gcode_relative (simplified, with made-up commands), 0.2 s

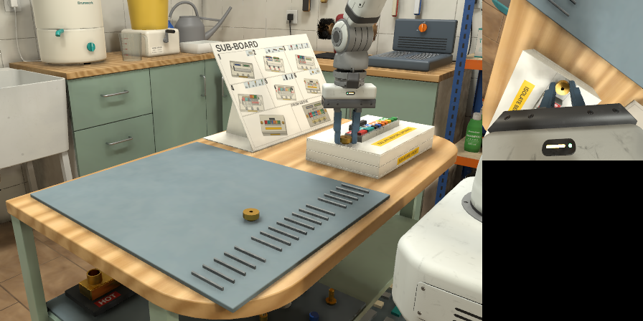R 458 -227 73, -1 0 -100, 79 61 -1, 26. Base. Camera -10 674 373, 62 -71 -34, -76 -65 -1

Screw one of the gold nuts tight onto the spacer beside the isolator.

G91 G1 X-0.1 Y0.0 Z-1.0 A0.0 B-0.5 C-22.6 S0.4
